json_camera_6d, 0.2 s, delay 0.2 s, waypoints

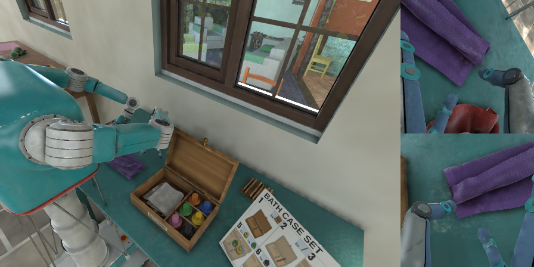R -299 96 1025, -43 90 11, -5 -14 99, 45, tips 0 -29 123, 96 0 108, 0 29 123, -96 0 108. L -472 18 1105, -45 89 5, -32 -11 -94, 45, tips 0 29 123, 90 0 114, 0 -29 123, -97 0 108. Base. Camera 811, 10 -78 -61
{"right": {"position": [-0.299, 0.096, 1.025], "rotation": [-0.902, -0.419, -0.106, -0.050, -0.143, 0.988], "gripper": 0.045, "thumb": [0.000, -0.029, 0.123], "index": [0.096, 0.000, 0.108], "middle": [0.000, 0.029, 0.123], "ring": [-0.096, 0.000, 0.108]}, "left": {"position": [-0.472, 0.018, 1.105], "rotation": [0.831, 0.441, -0.339, -0.325, -0.111, -0.939], "gripper": 0.045, "thumb": [0.000, 0.029, 0.123], "index": [0.090, 0.000, 0.114], "middle": [0.000, -0.029, 0.123], "ring": [-0.097, 0.000, 0.108]}, "base": [0.000, 0.000, 0.000]}

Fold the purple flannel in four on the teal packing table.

{"right": {"position": [-0.280, 0.073, 1.023], "rotation": [-0.937, -0.321, -0.135, -0.034, -0.300, 0.953], "gripper": 0.046, "thumb": [0.000, -0.029, 0.123], "index": [0.097, 0.000, 0.108], "middle": [0.000, 0.029, 0.123], "ring": [-0.096, 0.000, 0.108]}, "left": {"position": [-0.456, -0.010, 1.108], "rotation": [0.861, 0.416, -0.293, -0.366, 0.105, -0.925], "gripper": 0.046, "thumb": [0.000, 0.030, 0.123], "index": [0.094, 0.000, 0.110], "middle": [0.000, -0.030, 0.123], "ring": [-0.097, 0.000, 0.108]}, "base": [0.000, 0.000, 0.001]}
